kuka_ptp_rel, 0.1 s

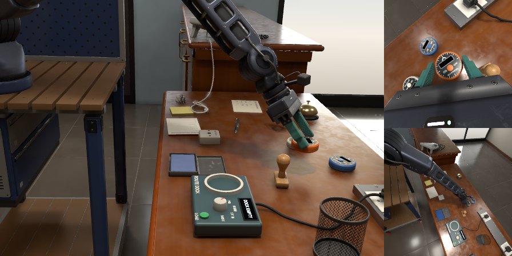R joints -65 54 3 81 -45 7 47, 527 827 828, 29 56 -78, 89 -46 0, 67. Camera 1463 494 1209, -93 4 -36, 4 100 3

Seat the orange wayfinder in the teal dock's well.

PTP_REL {A1 0.55, A2 -1.47, A3 -0.42, A4 1.60, A5 0.28, A6 -0.26, A7 0.04}
GRIP(57.8)
